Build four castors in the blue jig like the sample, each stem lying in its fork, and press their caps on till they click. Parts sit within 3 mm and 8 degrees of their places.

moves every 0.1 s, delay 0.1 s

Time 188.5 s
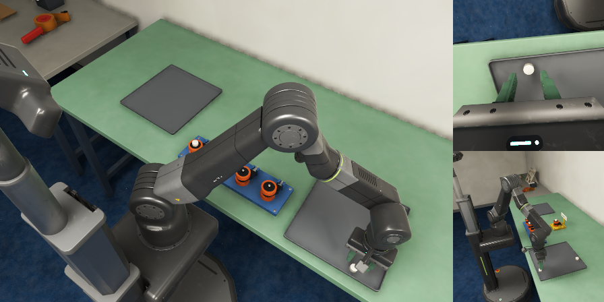C551 R596737340500600500418500557040e531615362

hold
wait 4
R498499501
hold
R499499500
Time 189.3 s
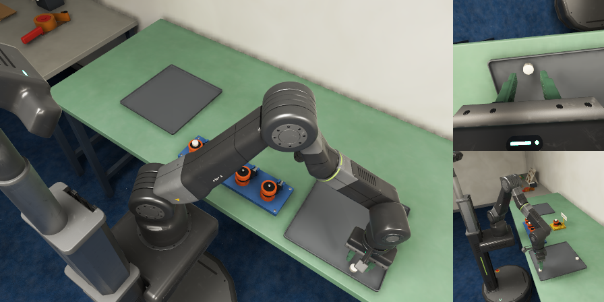C551 R596737340500600500418500557040e531615363

hold
R499502500
R499508500
R499514500
R499518500
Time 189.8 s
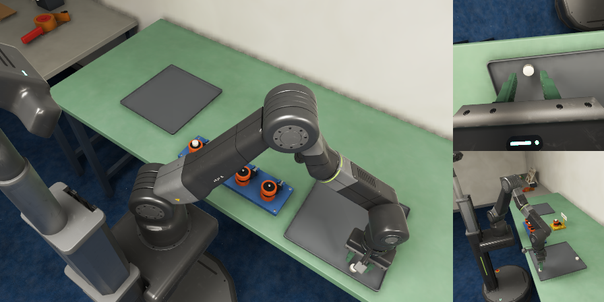C551 R596740340500600500418500557040e533617362

R499516500
R499510500
R499506500500500500460
hold
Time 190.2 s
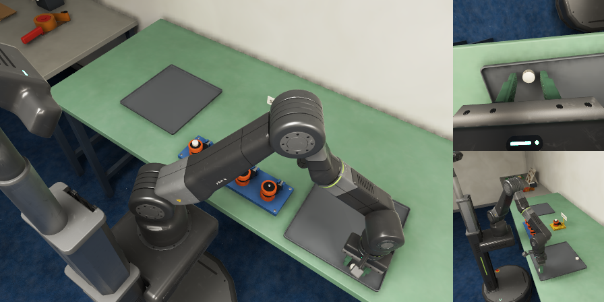C551 R596746340500600500418500557040e536620362

R499500500
hold
hold
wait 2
R499491501
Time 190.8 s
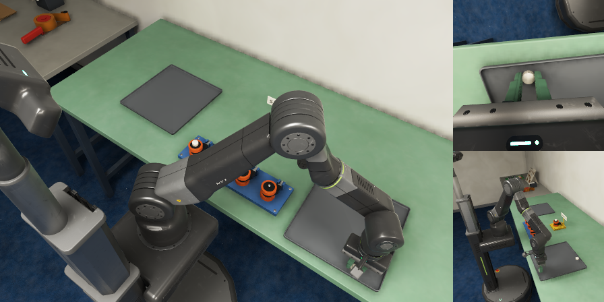C551 R596746340500600500418500557021e536620362

R498483502
R490476509
R480475517
R472478526
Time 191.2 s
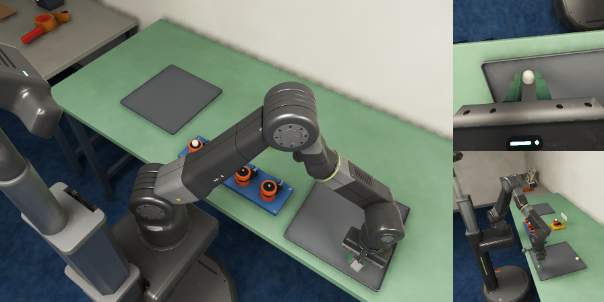C551 R592737344500600500418500557021e529613364

R466485532
R463490535
R463492535
R463492535
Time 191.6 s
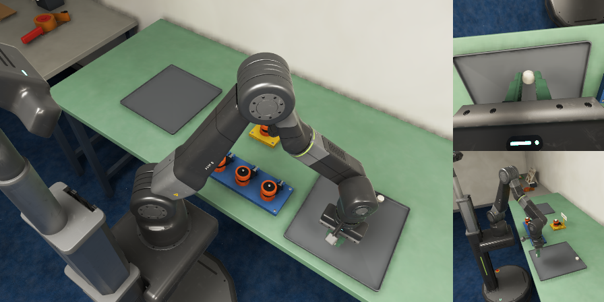C551 R576732358500600500418500557021e517603372

R462492535
R462492535
R463492535
R463493535
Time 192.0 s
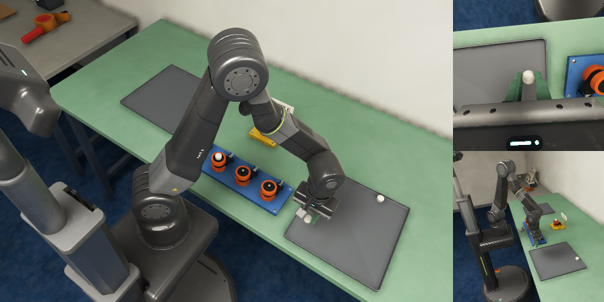C551 R560728374500600500418500557021e504596379

R463493535
R463492534
R462492535
R462492535
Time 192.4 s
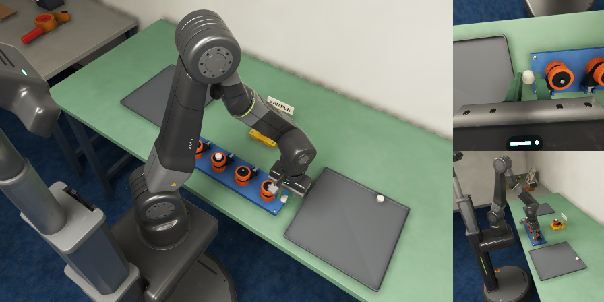C551 R546726387500600500418500557021e493592383

R463493535
R463493535
R464494535
R466497533
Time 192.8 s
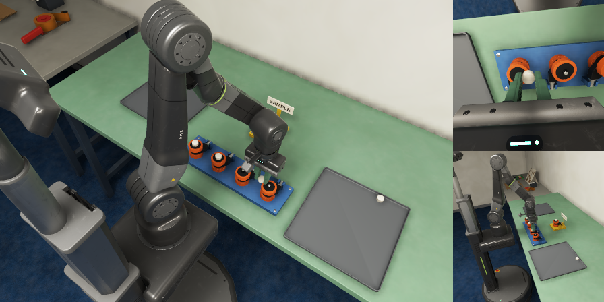C551 R529723402500600499418500557021e480589386

R470501529
R479505521
R488507512
R495505505
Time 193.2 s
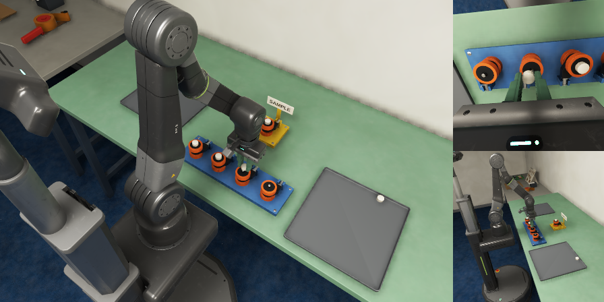C551 R517724414500600500418500557021e473588389

hold
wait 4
R500500500
hold
hold
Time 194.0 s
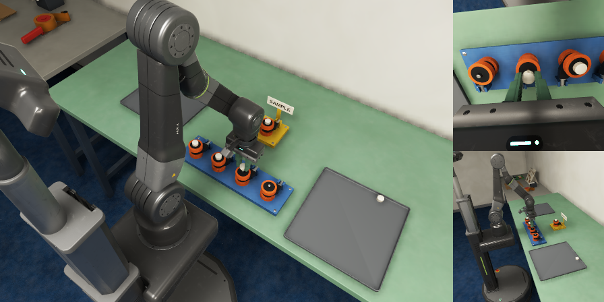C551 R517725414500600500418500557021e474588389

R500505500
R500510500
R500509500
R500506499
R500506499
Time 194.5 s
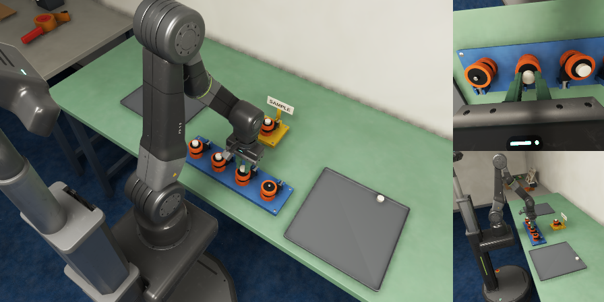C551 R517728414500600500418500557021e476589392

R500506500
hold
hold
hold
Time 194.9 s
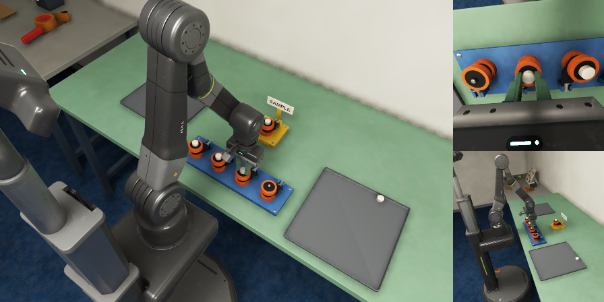C551 R517730414500600500418500557021e478590394

R499500500500500499517
hold
R500500499500500500500
hold
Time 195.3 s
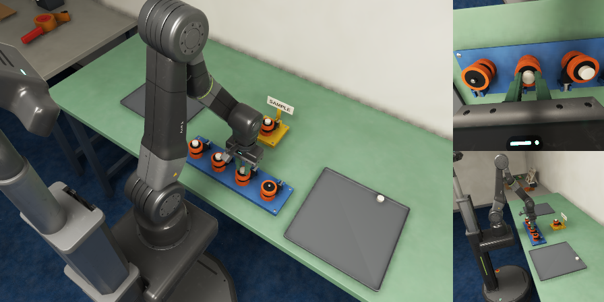C551 R517730414500600500418500557021e478590394

hold
hold
R499500500
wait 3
R500491500
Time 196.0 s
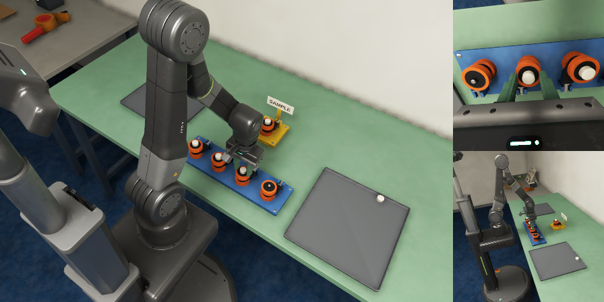C551 R517730414500600500418500557038e478590394

R503483499500500500503
R517482497
R533486495
R545494493
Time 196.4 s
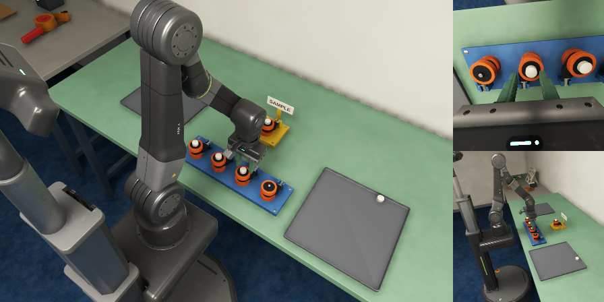C551 R522724413500600500418500557038e477589389

R550501492
R552504492
R552505492
R552505492
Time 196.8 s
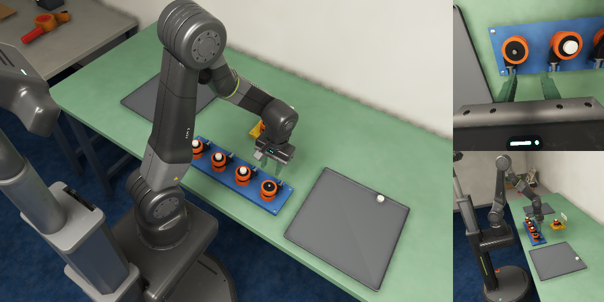C551 R542724410500600500418500557041e488592392

R551505493
R551505492
R551505492
R551505492
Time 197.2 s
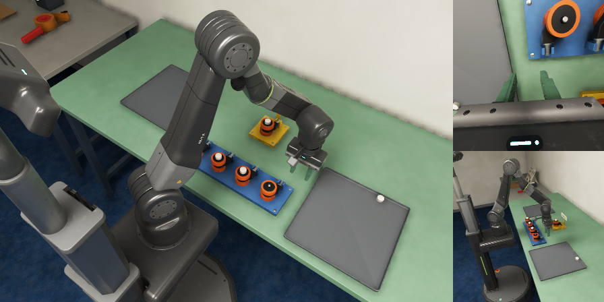C551 R568727407500600500418500557041e508601394

R550505492
R550505492
R550505492
R550505492
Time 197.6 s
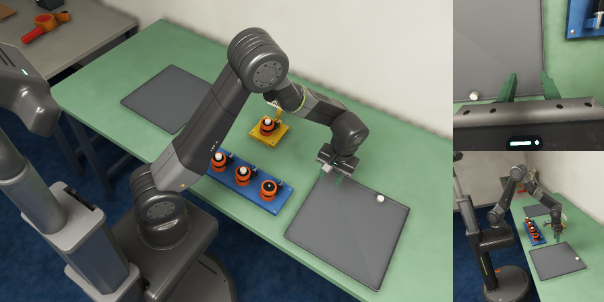C551 R588729404499600500418500557041e520609394

R550504492
R550505493
R550506493
R547507493
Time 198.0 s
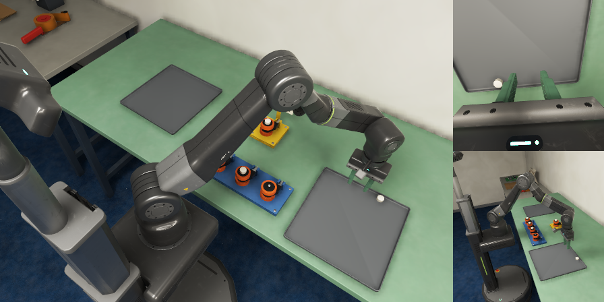C551 R614732400499600500418500557041e538626394

R541507493
R528508495
R516508497
R507504499
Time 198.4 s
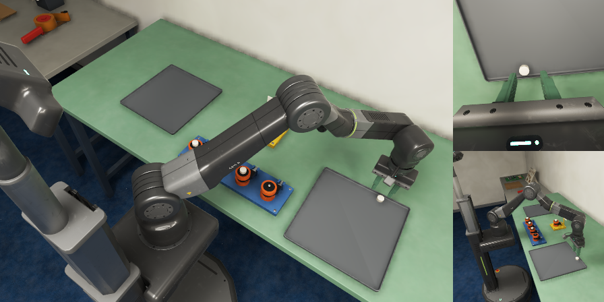C551 R629735398499600500418500557041e546637393

hold
hold
hold
hold
hold
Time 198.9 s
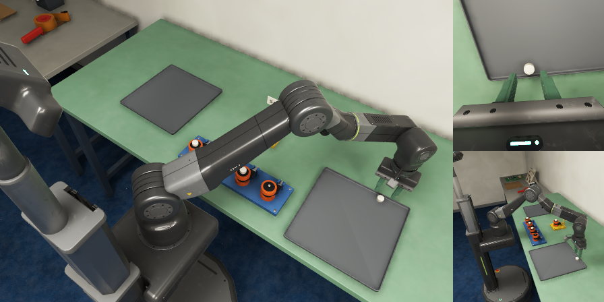C551 R631737398500600500418500557041e547639393

R498498500
hold
R498498500
hold
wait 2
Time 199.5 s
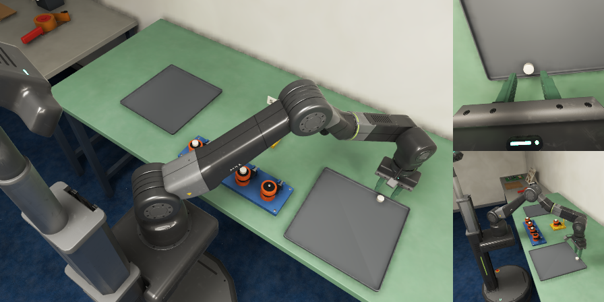C551 R631736398500600500418500557041e547638393

R499505500
R499512500
R498517500
R498517499
R499514499
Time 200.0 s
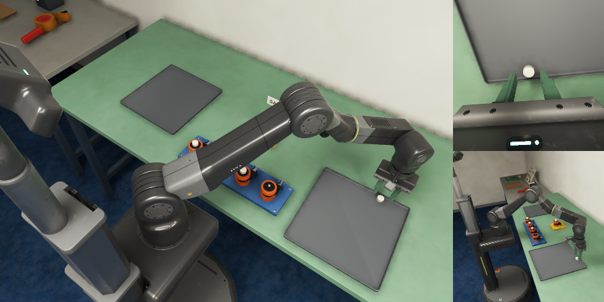C551 R631741398500600500418500557041e548641393

R499508500500500500460
R498503500
R498501500
hold
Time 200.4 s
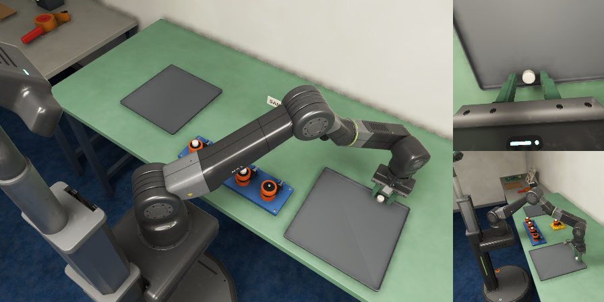C551 R631746398500600500418500557032e549643394

hold
hold
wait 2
R499490500
R496480500
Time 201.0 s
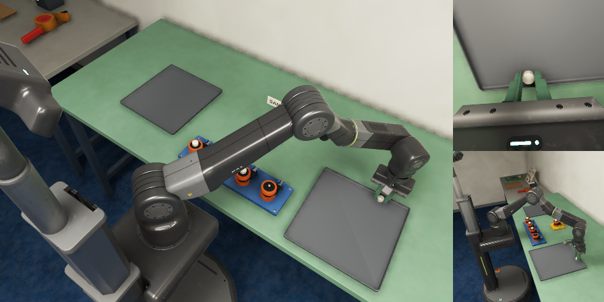C551 R631745398500600500418500557021e549642394

R483474500
R469473500
R456477501
R448485501
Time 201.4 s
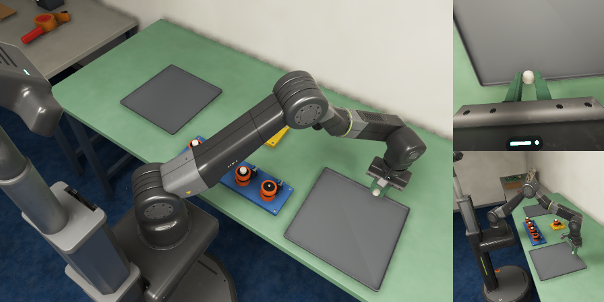C551 R619734398500600500418500557021e539628393

R446489501
R445490501
R445491501
R445492501
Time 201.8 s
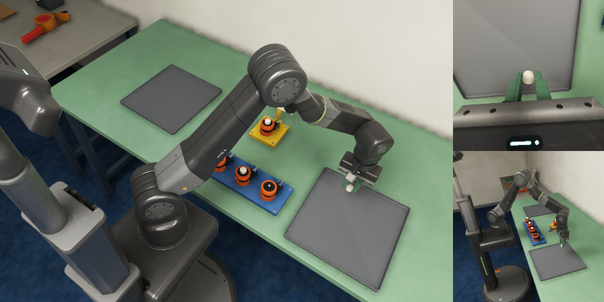C551 R595730398500600500418500557021e524612392

R445492501
R445491501
R445491501
R445491501
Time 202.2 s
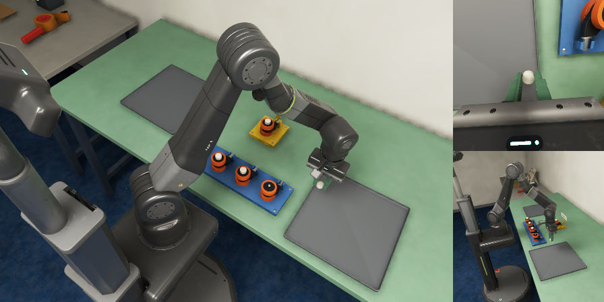C551 R574727399500600500418500557021e512603391

R445491501
R445492501
R448494501
R454497501
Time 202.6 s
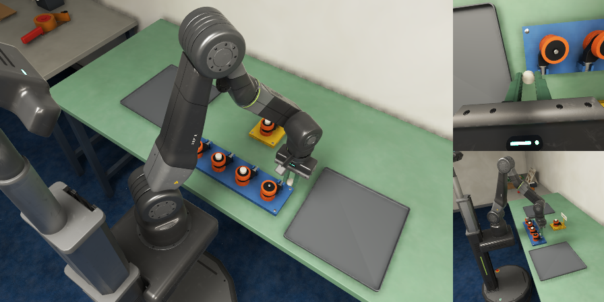C551 R550724399500600500418500557021e495594389

R466501501
R479504501
R490503500
hold
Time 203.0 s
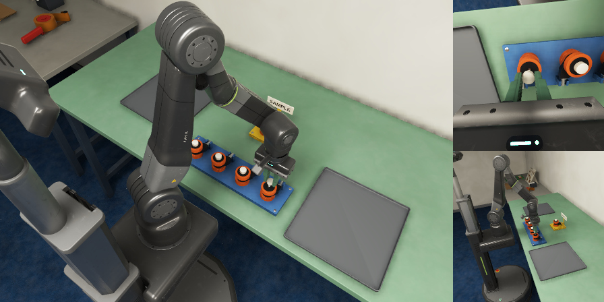C551 R537725399500600500418500557021e485590387

hold
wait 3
R500501500
hold
hold
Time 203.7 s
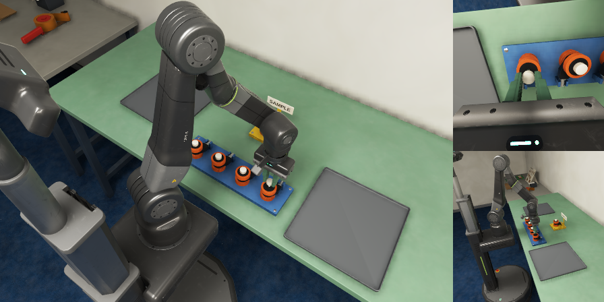C551 R537725399500600500418500557021e486591387

hold
R499504500
R499509501
R499509501
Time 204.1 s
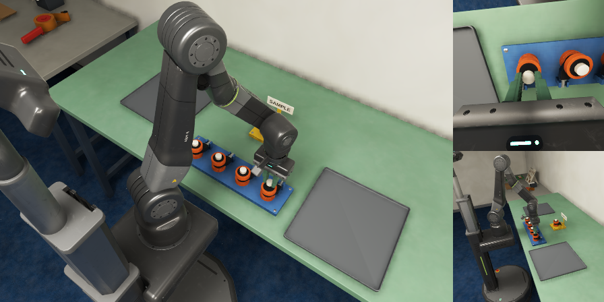C551 R537726399500600500418500557021e487591388

R499507500
R499505499
R500505500
R500503500
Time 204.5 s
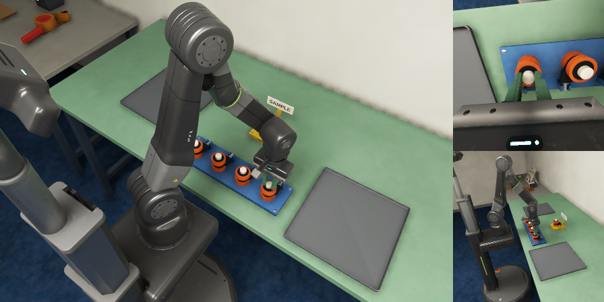C551 R537730399500600500418500557021e490592390

hold
hold
R499500500500500500517
hold
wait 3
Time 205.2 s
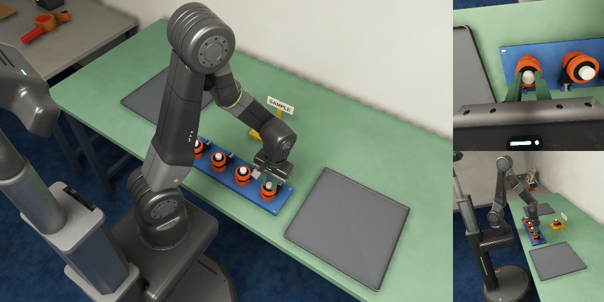C551 R538730399500600500418500557021e490592390

hold
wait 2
R499495500
R499491500
R499490500
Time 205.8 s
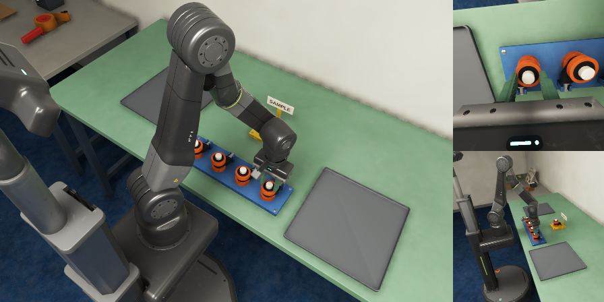C551 R537729399500600500418500557038e490592390

R500491500
hold
R499498499
R499499499500500500462
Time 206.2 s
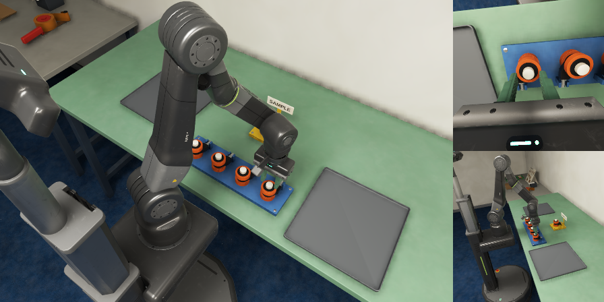C551 R538726399500600500418500557038e487591388

R499500500
hold
hold
hold
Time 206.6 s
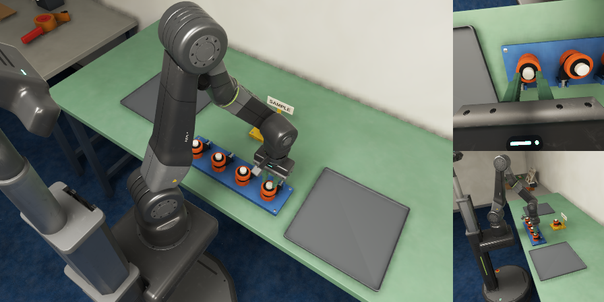C551 R538726399500600500418500557004e487591388

hold
hold
R499502500
R499504500
R500504500
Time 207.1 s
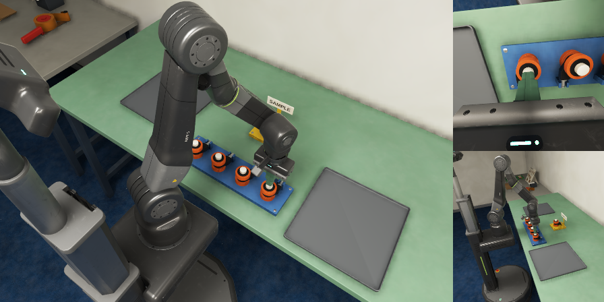C551 R537726399500600500418500557000e487591388

R500504500
hold
hold
hold
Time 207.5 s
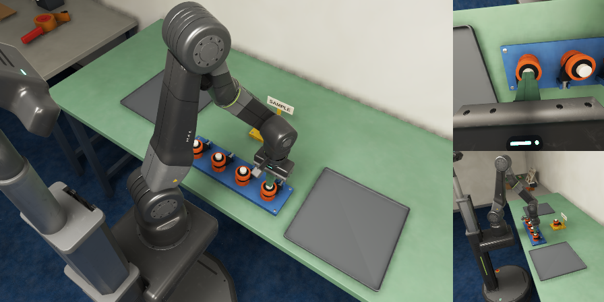C551 R538728400500600500418500557000e488592389

R499504500
R499506500
R499508500
R499510499
R499511499
R499513500
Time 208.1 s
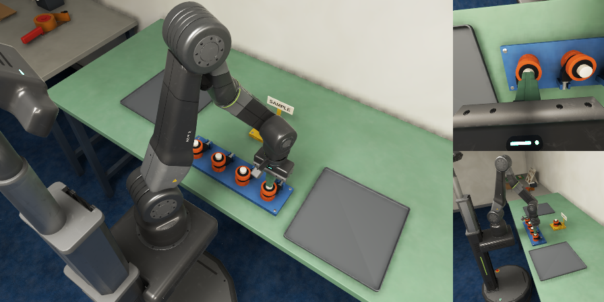C551 R538728399500600500418500557000e489592389

R499514500
hold
hold
R499506500
R497498501
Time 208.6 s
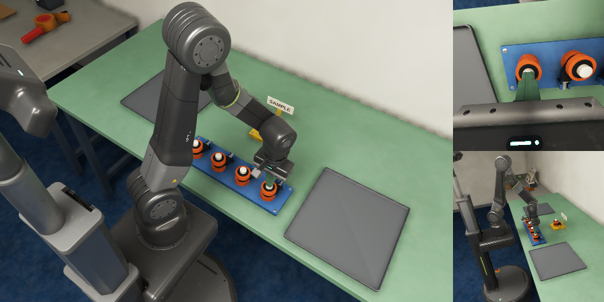C551 R538728399500600500418500557000e489592389

R489491507
R478485514
R470489520
R467496523
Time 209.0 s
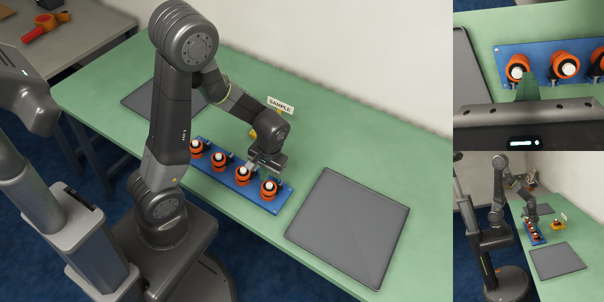C551 R529724405500600500418500557000e480589387

R469501523
R472504520
R481508513
R491510506
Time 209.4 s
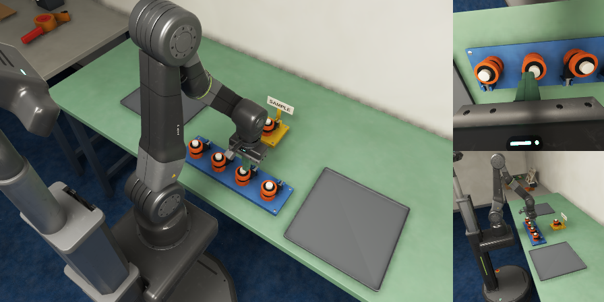C551 R518726413500600500418501557000e475589390

R497509502
R499507500
R500506500
R500509500
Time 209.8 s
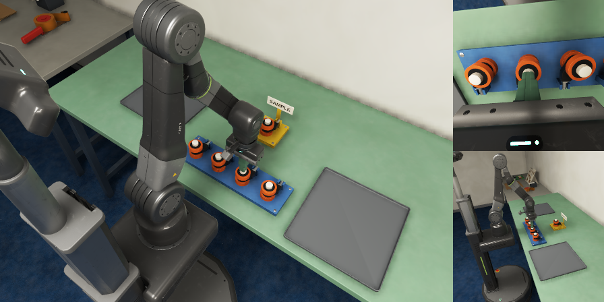C551 R517728414500600500418500557000e476589392

R500511500
R499513499
hold
hold
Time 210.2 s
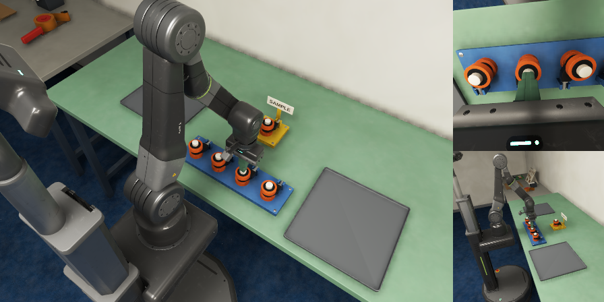C551 R517728414501600500418500557000e477589392

R500514500
hold
hold
R500506499
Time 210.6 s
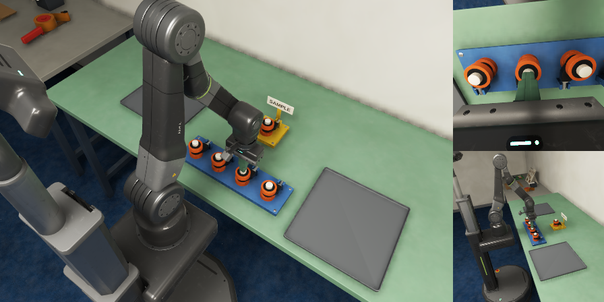C551 R517728414501600500418500557000e477589393

R498498500
R489491507
R479485515
R471489520
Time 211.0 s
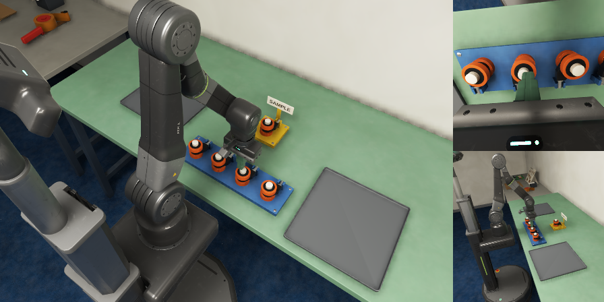C551 R514726416500600500418500557000e474589391

R468496522
R468502522
R472505520
R481507513
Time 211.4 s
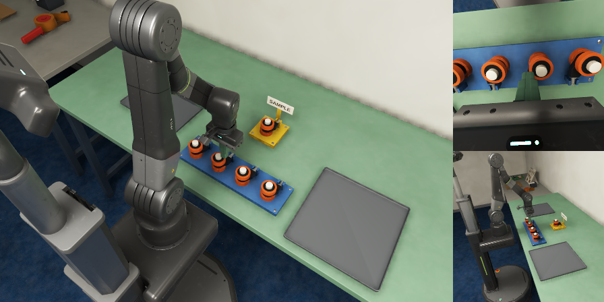C551 R499725426500600500418501557000e466588391

R491509506
R497509502
R500508501
R500507500
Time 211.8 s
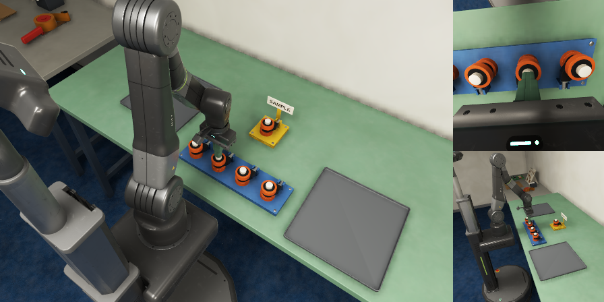C551 R496728428500600500418500557000e466588395

R500509499
R500511499
R500513499
hold
